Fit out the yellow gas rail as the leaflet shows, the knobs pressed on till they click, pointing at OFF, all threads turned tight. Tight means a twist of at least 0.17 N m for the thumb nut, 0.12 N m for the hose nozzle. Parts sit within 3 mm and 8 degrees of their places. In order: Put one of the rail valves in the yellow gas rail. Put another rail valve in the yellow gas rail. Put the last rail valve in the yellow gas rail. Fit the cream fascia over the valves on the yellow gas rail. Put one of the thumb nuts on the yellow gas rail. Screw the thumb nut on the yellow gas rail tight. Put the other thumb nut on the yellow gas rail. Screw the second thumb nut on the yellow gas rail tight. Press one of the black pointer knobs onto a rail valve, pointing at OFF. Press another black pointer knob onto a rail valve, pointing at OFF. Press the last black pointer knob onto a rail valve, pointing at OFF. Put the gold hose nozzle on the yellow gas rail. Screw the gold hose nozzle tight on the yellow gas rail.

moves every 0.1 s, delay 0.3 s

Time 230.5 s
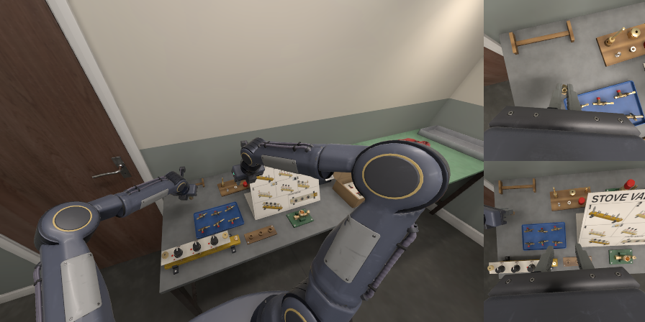C539 R502625369486592536594500535042e558541292 L441668383504589545600500492009e403584294 E480539

L556498464499517500500e510493502
L555499464499517499500e510497504
L552502463500518499500e511498505
L549505461500519500500e511499506
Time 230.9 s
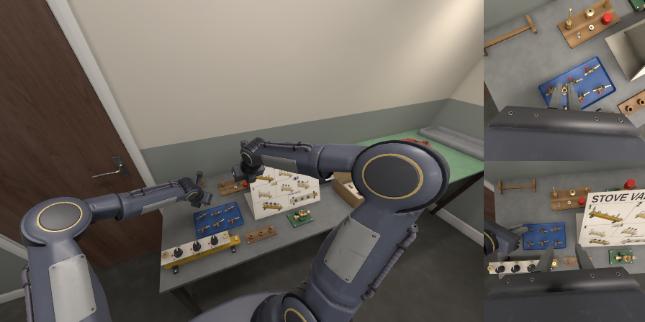C539 R502625369486592536594500535042e557541292 L462666370513589543596500471009e408578293 E480539

L542511461500520500500
L535516462500520500500
L524518468500517500500
L516517475500513500500
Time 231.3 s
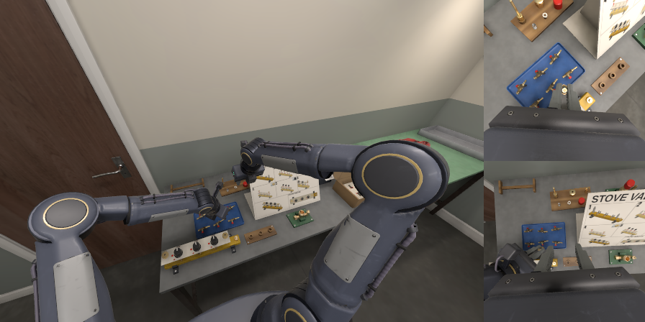C539 R502625369486592536594500535042e557541292 L484667354524589538584500446009e413577296 E480539

L510515483500509499500
L504509492500505499500
L500505496
hold
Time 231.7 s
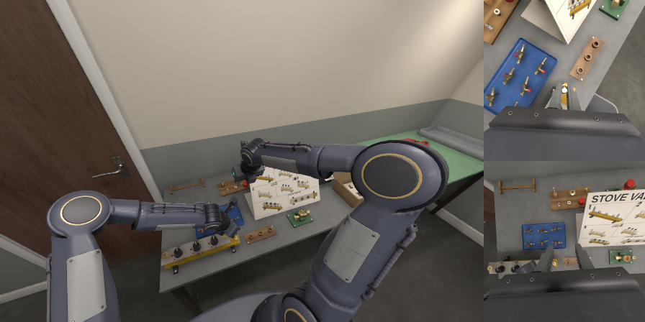C539 R502625369486592536594500535042e557541292 L494675342532589531569500428009e415580299 E480539

L500499499
hold
hold
hold
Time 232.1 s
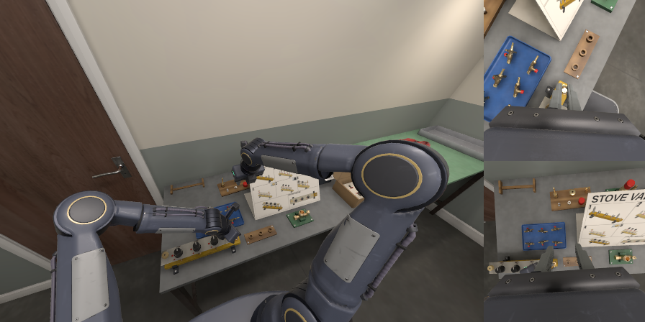C539 R502625369486592536594500535042e557541292 L494677341534589530567500426009e415581299 E480539

L500500499
L500501499
L500503499
L499504499
L499504499
L499504499e499505502
L500504499500500501500e500505503
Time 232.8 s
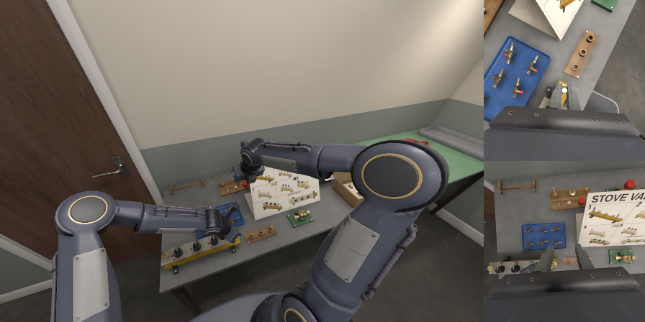C539 R502625369486592536594500535042e557541292 L494678341534589530567500426009e415581299 E480539

L500504499
L500504499
L500504499
L500504499
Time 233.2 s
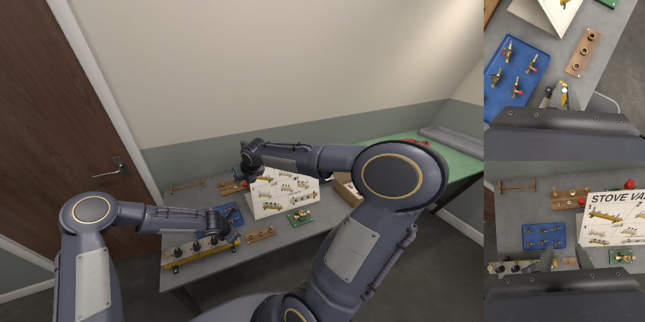C539 R502625369486592536594500535042e557541292 L494680341533590530567500426009e415583300 E480539

L500504499
hold
L499500499
hold
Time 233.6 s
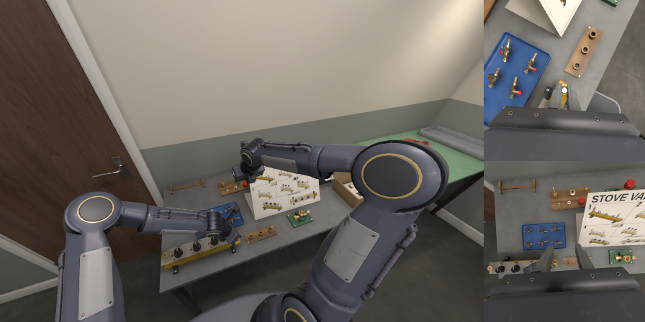C539 R502626369486592536594500535042e557541292 L494683341533590530567500426009e416584301 E480539

hold
L499500499501500500518
hold
hold
hold
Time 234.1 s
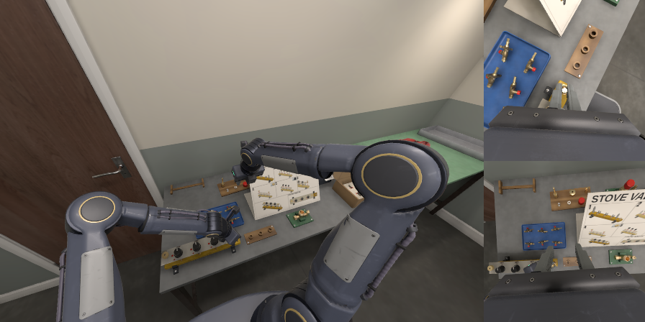C539 R502626369486592536594500535042e557541292 L494683341533589530567500426009e416584301 E480539

hold
L501499499
L500499499497492503500
L499500499491479507500
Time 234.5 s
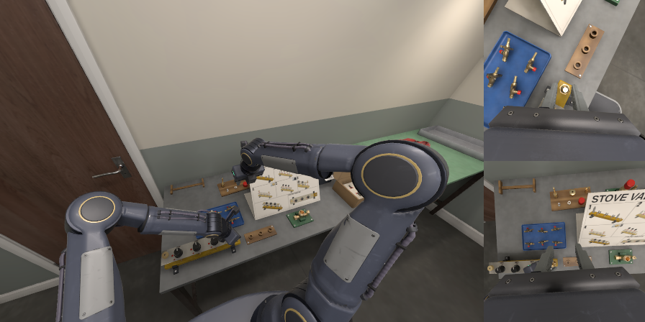C539 R502626369486592536594500535042e557541292 L494683341533589530567501426027e416584301 E480539

L499500499486470510500
L499500498484464510500
L499502498483461507500e527507510
L499503498482458505500
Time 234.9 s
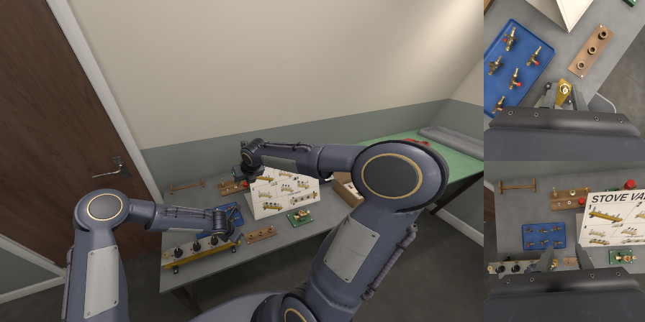C539 R502626369486592536594500535042e557541292 L494683341514596524588499452027e424582303 E480539

L499504498484458502500
L500504498489457500500e509508505
L500504498494455499500e506504502
L500504498498454499500e507497499
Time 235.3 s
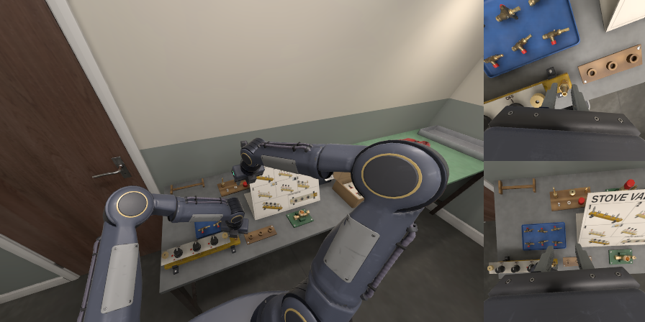C539 R502626369486592536594500535042e557541292 L494685341500600505600500505027e434585307 E480539

L499503499500454500500e509493498
L499502499501453500500
L500502499501452500500
L500501499500452500500e510493497
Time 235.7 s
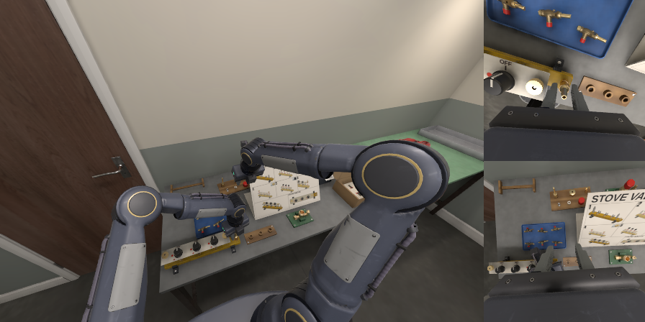C539 R502625369486592536594500535042e557541292 L494687340500600499574501567027e438584307 E480539

L499500500500462500490
L499499499500481500500
L500499499
hold
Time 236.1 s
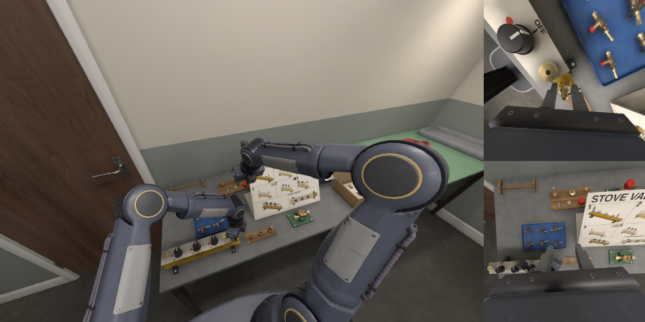C539 R502625369486592536594500535042e557541292 L494687341500600499513501599027e442581306 E480539

hold
hold
L499500499501513499500
L499500499501535499497
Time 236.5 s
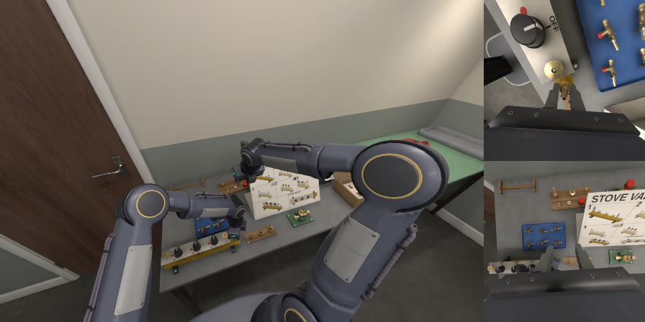C539 R502625369486592536594500535042e557541292 L494687340500600499512501599020e443581306 E480539

L499500499500551500500e487513505
L499500499500556500500
L500500499500557500500
L500500500500556500500e489514505
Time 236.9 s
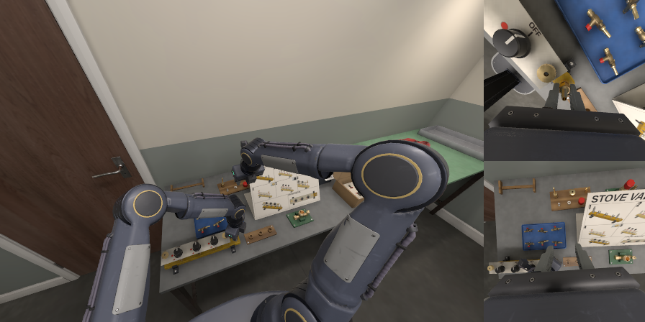C539 R502625369486592536594500535042e557541292 L494687340500600499554500584020e439583307 E480539

L500500500500557500500
L500500500500556500500
L500500500500556500500e489512503
L500500500500556499500
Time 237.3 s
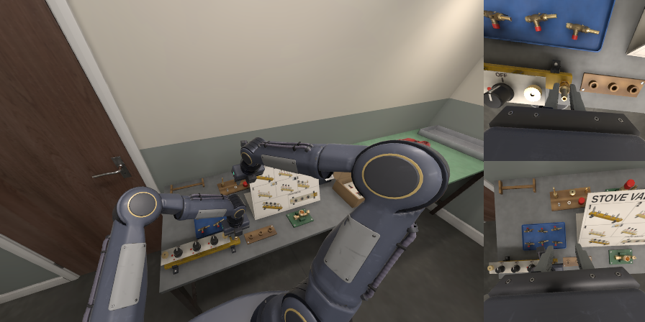C539 R502625369486592536594500535042e557541292 L494687340500600499599501515020e435588308 E480539

L500500500500556499500e490513503
L500500500501556500500
L500500500501556500500e493511502
L500500500500557499500
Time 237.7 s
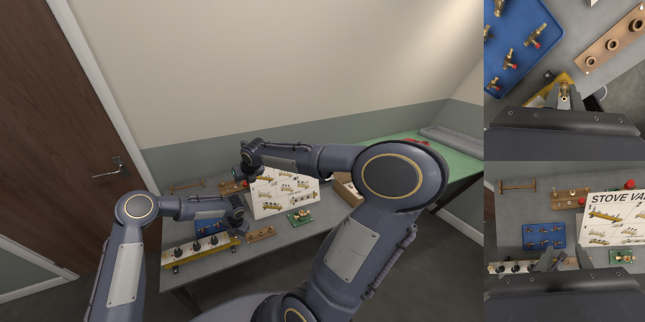C539 R502625369486592536594500535042e557541292 L494687340500600499577500437020e431593310 E480539

L500500500500557499500e493512502
L500500500500556500500
L500500500501557500500e495512502
L500500499501556499500
